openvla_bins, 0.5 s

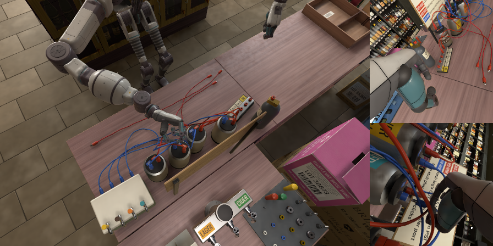R -37 93 935, 22 94 -27, 98 -21 7, 0, tips 25 46 133, 29 65 136, 9 56 79. L 457 -507 1188, -4 41 91, 11 -91 41, 11, tips 24 -36 133, 26 -80 135, 9 -55 93. Base. Camera 1184, 4 -40 -91

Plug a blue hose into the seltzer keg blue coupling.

126 129 134 128 128 128 0 128 128 128 128 128 128 128 128 128 128 128 128 128 128 128 23 128 128 128 128 128 128 128 128 128 128 128 128
